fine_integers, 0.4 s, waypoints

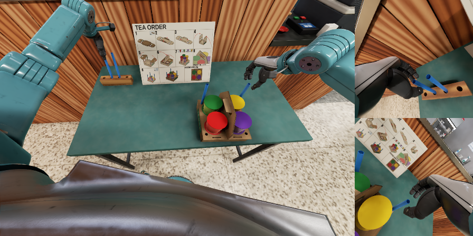R 576 -212 190, 7 -2 -100, 95 30 7, 39, tips 15 20 124, 24 74 126, 6 74 126. L 648 498 177, -12 7 -99, -77 -64 5, 26, tips 15 -26 125, 24 -67 126, 7 -67 125. Base. Camera 147 13 532, 50 10 -86, 20 -98 0
57557,-21162,19007,18168,24767,487,3886,1475,1991,12450,2421,7392,12573,636,7361,12556,64774,49848,17697,-28267,13235,2139,2601,1498,-2627,12462,2354,-6737,12581,664,-6718,12536,0,0,0

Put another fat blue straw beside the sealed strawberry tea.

57555,-21177,21159,18225,24798,575,4141,1485,1853,12467,2418,7518,12586,633,7488,12579,64767,49856,17715,-28273,13231,2137,2583,1552,-2601,12464,2411,-6682,12552,663,-6737,12513,23,41,6
